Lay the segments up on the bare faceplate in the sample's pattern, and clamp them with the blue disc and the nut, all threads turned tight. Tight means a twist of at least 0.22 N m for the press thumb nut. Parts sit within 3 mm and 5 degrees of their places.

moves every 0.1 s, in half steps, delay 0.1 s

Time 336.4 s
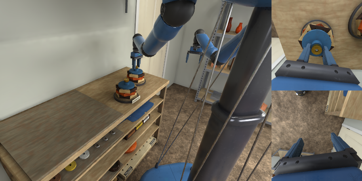C530 R630615567500600500404500528094e639577490 L511627557499600501458501409042e527566478

L500498500500384500500
L500500500501384498500
L500500500501384498500
L498500499500384500500
L500498500500382500500
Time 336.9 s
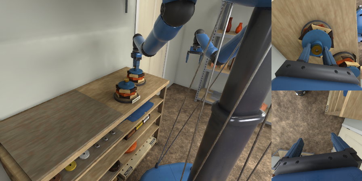C530 R630615567500600500404500528094e639577490 L511627557499600500563501422042e527565478

L501498498500382500500
L501498498500384500500
L500500500500412500460
L500500500500458500460
L500500500500490500460
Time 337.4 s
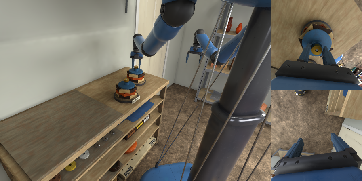C530 R630615567500600500404500528094e639577490 L511627557500600500600500497042e527565479

hold
hold
L500498500500500500467
hold
hold
hold
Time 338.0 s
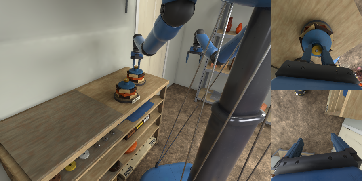C530 R630615567500600500404500528094e639577490 L511628557500600499600500497033e527565479

hold
L500498500500550500500
L500498500500600500500
L500498500500614500500
L500498500500616500500
L500498500500616500500
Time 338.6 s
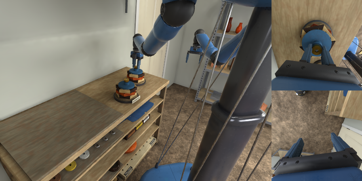C530 R630615567500600500404500528094e639577490 L511628557499600500557500418033e527565479

L500498500500616500500
L500498500500618500500
L500498500500618500500
L500498500500616500500
L500498500500616500500
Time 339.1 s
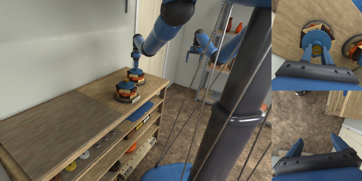C530 R630615567500600500404500528094e639577490 L511628557500600501451500413033e527566478

L500498500500616500500
L500498500500616500500
L500498500500616500500
L500498500500616500500
L500498500500618500500
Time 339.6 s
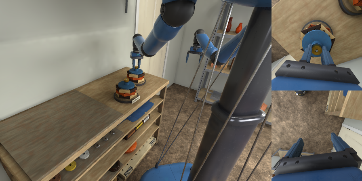C530 R630615567500600500404500528094e639577490 L511628557500600501400500506033e527566478

L500498500500618500500
L500498500500616500500
L500498500500616500500
L500498500500616500500
L500498500500616500500
